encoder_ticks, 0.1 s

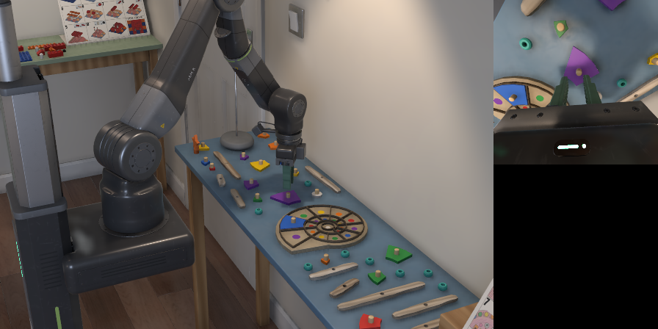R joints -20 48 96 0 36 58, 516 93 60, 0 -1 -100, 61 79 0, 26. Torso joints 481. Base. Camera -278 -1510 981, 35 83 -44, 92 -39 -2
1824,2599,3137,2042,2456,2704,26,481,0,0,2048

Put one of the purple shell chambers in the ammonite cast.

1819,2607,3130,2049,2453,2688,26,481,0,0,2048
